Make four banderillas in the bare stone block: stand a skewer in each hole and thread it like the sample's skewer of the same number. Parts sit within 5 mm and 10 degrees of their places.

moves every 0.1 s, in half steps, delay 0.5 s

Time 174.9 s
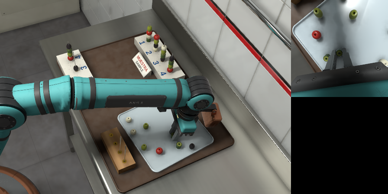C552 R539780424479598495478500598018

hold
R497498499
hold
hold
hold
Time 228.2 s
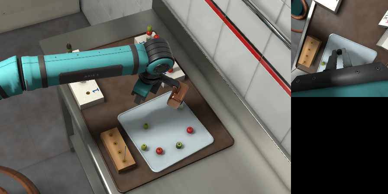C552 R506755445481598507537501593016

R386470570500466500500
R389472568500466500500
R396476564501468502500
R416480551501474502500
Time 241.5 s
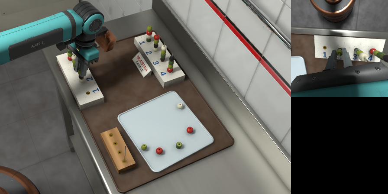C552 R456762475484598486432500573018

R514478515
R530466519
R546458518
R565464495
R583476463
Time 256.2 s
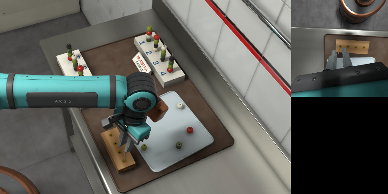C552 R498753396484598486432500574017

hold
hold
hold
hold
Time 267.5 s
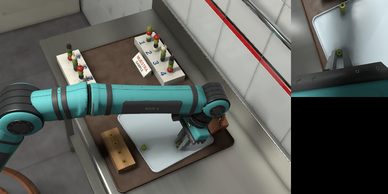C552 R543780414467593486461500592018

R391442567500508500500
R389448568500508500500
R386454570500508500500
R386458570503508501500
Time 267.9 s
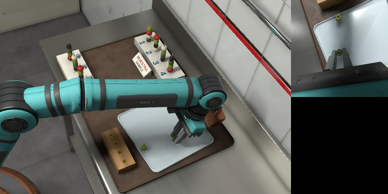C552 R538771418466593486462500593018

R384460571503508501500
R384462571502508499500
R384464571500508500500
R384464571500508500500
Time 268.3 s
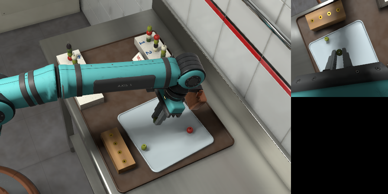C552 R520761429466593487466501594018

R384464571
R385464573501506502500
R387466569501508502500
R394468565501508502500
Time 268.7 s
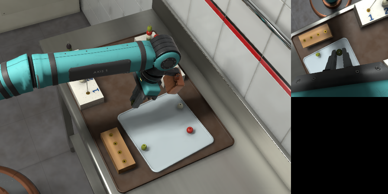C552 R502755441466593489470500596018

R415476552
R439482538500504500500
R466490521
hold
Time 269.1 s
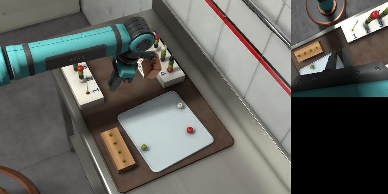C552 R483749453466593490474501597018

hold
R497498499
hold
hold
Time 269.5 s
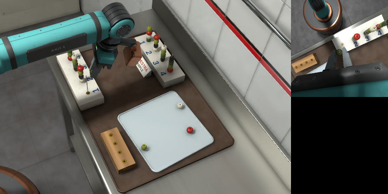C552 R468745462465593491477500597018

hold
hold
R499498498
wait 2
R491500496
R482502494
R478504495
R481506495
R489510497
R495512499
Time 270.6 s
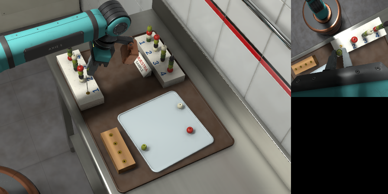C552 R466745463465593492478500598018

R497516499
R497520499
R496530498
R497540499
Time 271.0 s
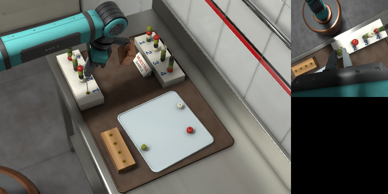C552 R463746462465593492478500598018

R497554499
R497566499
R497572499
R497572499
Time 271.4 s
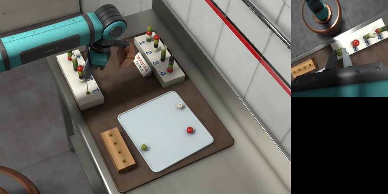C552 R463749462465593492478500598018

R499564498502500499500
R499552498
R499536498
R497524499
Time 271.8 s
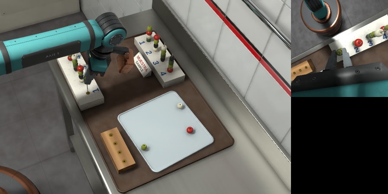C552 R463757462465593492478500598018

hold
hold
hold
hold
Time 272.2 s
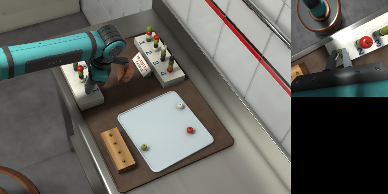C552 R463768462465593492478500598018

R499498498500500500510
hold
hold
hold
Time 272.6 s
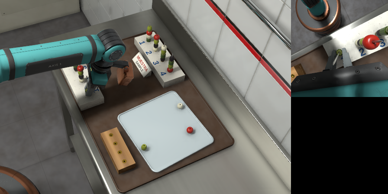C552 R463772462465593492478500598018

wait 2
R507492500
R525484503500502500500
R554476504501506497500
R588472505501514495500
R611472502502520492500
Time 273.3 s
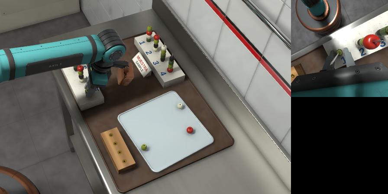C552 R463772462465593492478500598028

R624478496501524490500
R629484492502528487500
R629490489501530486500
R630496486500534484500
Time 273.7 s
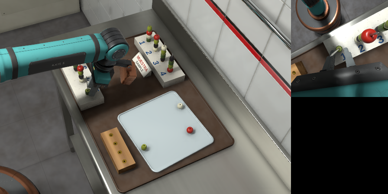C552 R467770463465593493479500598028

R630500486498534485500
R632504485498536485500
R631506483497536483500
R629506482497536483500
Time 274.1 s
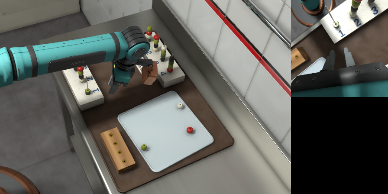C552 R486766463469595498492500600028

R628508483497536483500
R626510484495536484500
R622516484495534484500
R602518487494530487500
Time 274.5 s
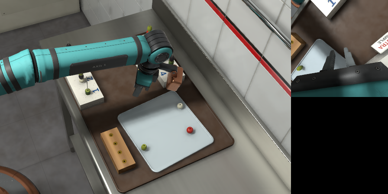C552 R509766460477597502511500599028

R574520490496522490500
R542516496
R520508497500506496500
hold
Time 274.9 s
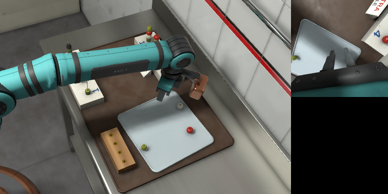C552 R531768457487599504532500595028

hold
hold
R498514501
R500530500
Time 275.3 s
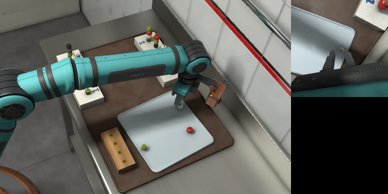C552 R545772456492600503545500589028

R500540500
R499538498
R497524499
hold
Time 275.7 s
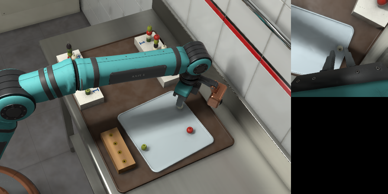C552 R546772455494600503546500589028

hold
R497498499500500500497
R497498499500500500496
hold
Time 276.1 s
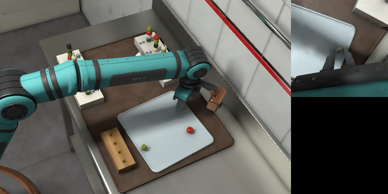C552 R547778455494600503546500589028

R497496499500500500497
hold
R498496501500500500497
hold
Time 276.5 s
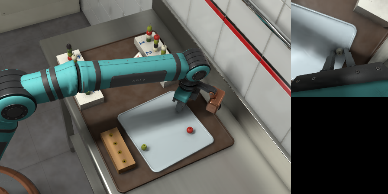C552 R547780455494600503546500589025

hold
R496498500499500498496
R496496500499500498509
hold
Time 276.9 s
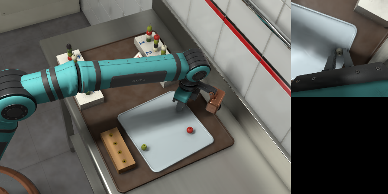C552 R547780455493600503546500589021

R497496499500500500500
hold
hold
hold
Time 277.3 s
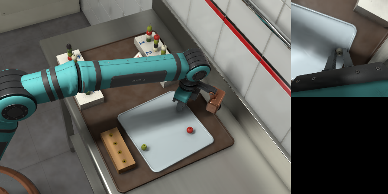C552 R547780455494600503546500589020

hold
hold
hold
hold
hold
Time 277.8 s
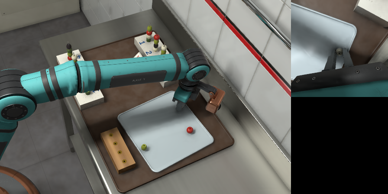C552 R547779455494600503546500589021

R489474502500498500500
R478452502
R449428505500494500500
R420416504500490500500
R394416506500486500500
R379424506500484500500
R371436508500482500500
R369442508500482500500
R364448508500482500500
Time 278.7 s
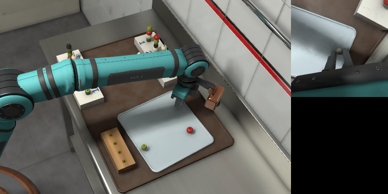C552 R544774456493600503545500589021

R363452509500482500500
R361454507500482500500
R363456509501482502500
R363458509501484502500
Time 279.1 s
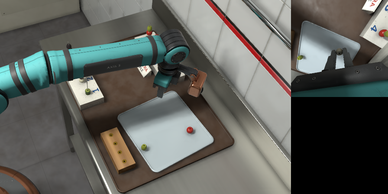C552 R525761457494600502537500593021

R363460509501484502500
R364464508500484500500
R371468508500486500500
R395478508500490500500
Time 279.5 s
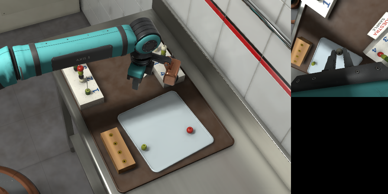C552 R503753458494600502527500596021

R424488507
R457496503
hold
hold
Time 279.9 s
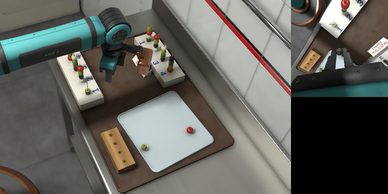C552 R480747460493600501518500598021

hold
hold
R493498500
R488500500
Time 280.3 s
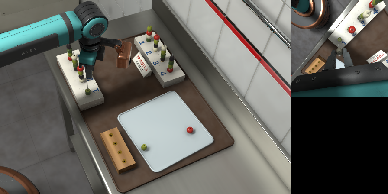C552 R466745461494600501513500599021

R487504501
R488506500
R493510500
R496512500
R497516499
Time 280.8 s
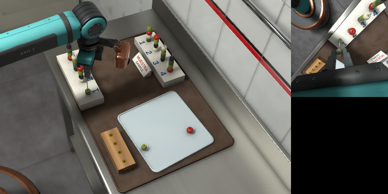C552 R465745461493600501513500599021

R497520499
R497528499
R497534502
R497544502
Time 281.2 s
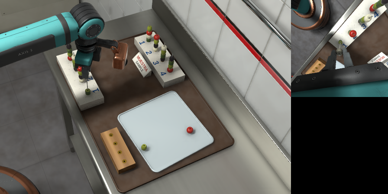C552 R464746461493600501513500599021

R497552502
R497558502
R497558502
R497552502
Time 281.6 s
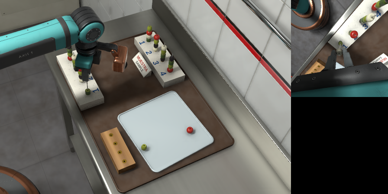C552 R463750461493600501513500599021

R496542500
R497528499
R497518499
hold
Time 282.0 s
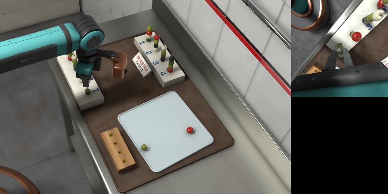C552 R463759462493600501513500599021

hold
hold
hold
R499498498500500500510
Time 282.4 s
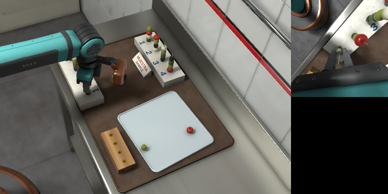C552 R463766462493600501513500599021

R499498498500500500509
hold
hold
hold
hold
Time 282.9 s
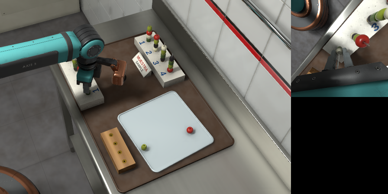C552 R463767462493600501513500599021

R508494498
R526484493
R555478487501502502500
R587474477499506503500
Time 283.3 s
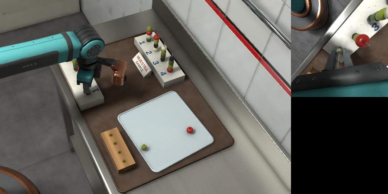C552 R463767462493600501513500599024

R609478468500508504500
R621484461500510504500
R625490456500512504500
R624496454500514504500
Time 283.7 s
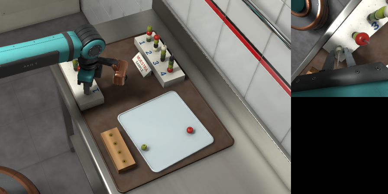C552 R464766462493600501513500599030

R623502453500514504500
R622506451500514504500
R622508451500516504500
R622510451502516503500
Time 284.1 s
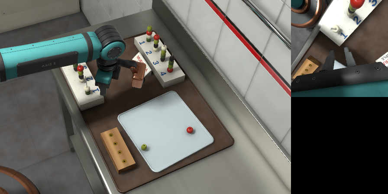C552 R481763458491600502517500599030

R622512451503516505500
R622512451501516506500
R623514453501516506500
R621516452500516504500
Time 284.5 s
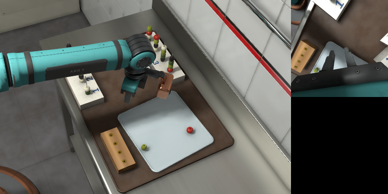C552 R502763450488599503525500597030

R619518453502514503500
R613520454502514503500
R596524462502512503500
R569524472502510503500
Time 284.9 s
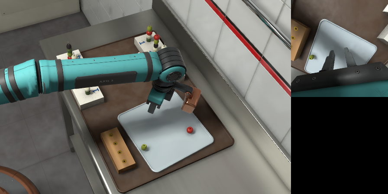C552 R523765442485599506534500594030

R541518482
hold
hold
hold
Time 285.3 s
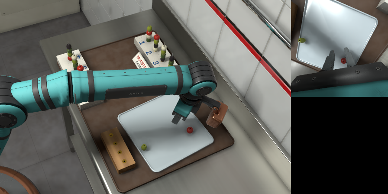C552 R543768434482598508542500591030

hold
R498514501
R498530501
R498540501
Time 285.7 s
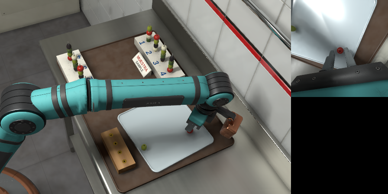C552 R553772430481598510546500589030

R497536499
R497522499
R497510499
hold
R497498499499500498497
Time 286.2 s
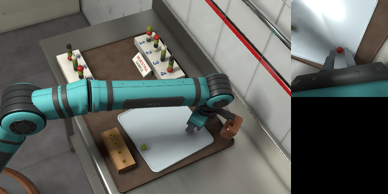C552 R553775430481598510546500589030

R497498499499500498496
hold
R498496501500500500497
hold
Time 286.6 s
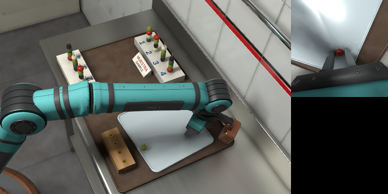C552 R553780430481598510546500589030

R498496501500500500497
R497496499
hold
hold
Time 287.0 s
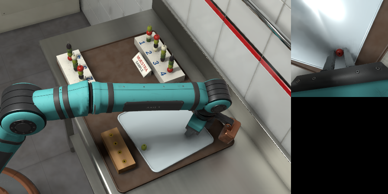C552 R553780430482598509546500589026

hold
R489476505500498500500
R476454507500494500500
R446432519500484500500
R417422530500476500500
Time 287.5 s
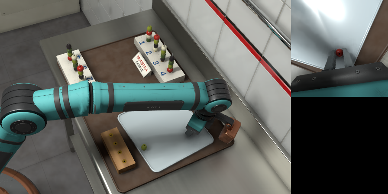C552 R553780430482598509546500589022

R395426539500468500500
R382432544500464500500
R377442545500462500500
R374450547500462500500
R371454546500462500500
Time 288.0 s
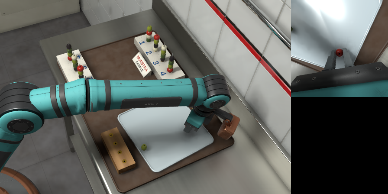C552 R550774431481598509543500590022

R369458547500460500500
R369460547500460500500
R369462547501460502500
R369464547501460502500
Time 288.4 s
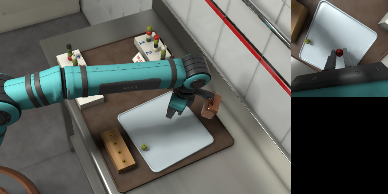C552 R532763438480598505524500597022

R368464548501460502500
R368464548500460500500
R369464547500462500500
R371466546500462500500
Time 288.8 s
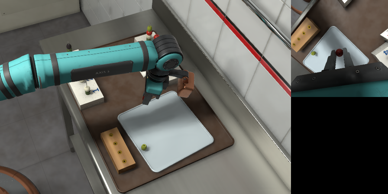C552 R511756446480598500502500600022

R379468544501464502500
R402476534501470502500
R429482525501478502500
R459490513
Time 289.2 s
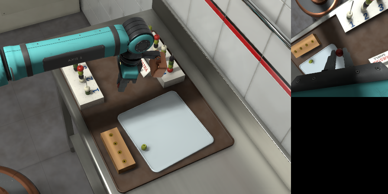C552 R489751454480598495478500598022

hold
hold
hold
hold
